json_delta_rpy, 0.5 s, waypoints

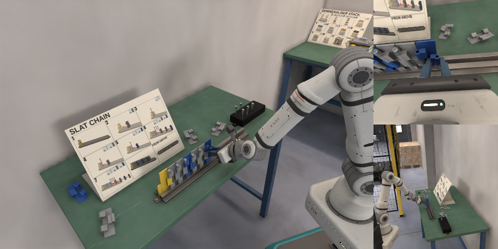R 472 -332 69, 37 -76 -54, -90 -44 0, 22. Base. Camera 766 409 782, -20 -79 -58, -96 29 -6

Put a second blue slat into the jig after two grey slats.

{"arm": {"position": {"x": 0.1, "y": 0.0, "z": -1.2}, "grip": 0.33}}
